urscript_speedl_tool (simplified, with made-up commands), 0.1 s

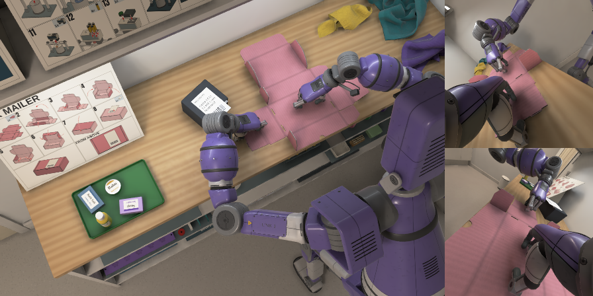R 318 1368 694, 0 100 1, -95 1 -30, 29, tips 16 17 107, 16 78 107, 6 44 74, -10 40 66. L 108 1368 582, 7 100 4, -88 8 -46, 29, tips 15 -17 107, 16 -78 108, 6 -44 74, -10 -41 66. Base. Camera 1367, 1 93 36, 100 -1 0

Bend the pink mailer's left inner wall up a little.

right: speedl(in_tool([0.002, 0.006, -0.004, 0.00, 0.00, 0.00]), a=5)
right: rq_move(169)
right: set_thumb([0.000, 0.000, 0.000])
right: set_index([0.000, 0.000, 0.000])
right: set_middle([0.000, 0.000, 0.000])
right: set_ring([0.000, 0.000, 0.000])
left: speedl(in_tool([-0.001, -0.027, 0.003, 0.00, 0.00, 0.00]), a=5)
left: rq_move(176)
left: set_thumb([0.000, 0.000, 0.000])
left: set_index([0.000, 0.000, 0.000])
left: set_middle([0.000, 0.000, 0.000])
left: set_ring([0.000, 0.000, 0.000])
set_base([0.000, 0.000, 0.00])
